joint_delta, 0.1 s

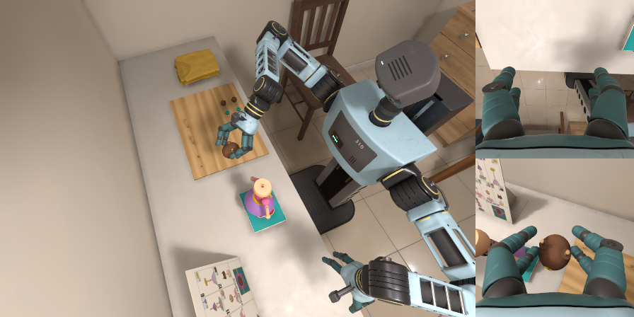R joints 130 54 -102 119 -97 62 -39, 527 -119 288, 71 27 -65, 36 -93 0, 50, tips 19 -34 131, 19 33 131, -19 33 131, -19 -33 131. L joints 123 80 -95 113 -73 113 -54, 377 361 211, 0 0 -100, 0 -100 0, 112, tips 19 66 131, 19 -66 131, -19 -66 131, -19 66 131. Torso joints 580. Base. Camera 635 244 945, -16 -43 -89, -92 39 -2

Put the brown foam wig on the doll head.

R519378536424529534551501t500500500i500500500m500496500r500504499 L500500500499500500499500 B500500500
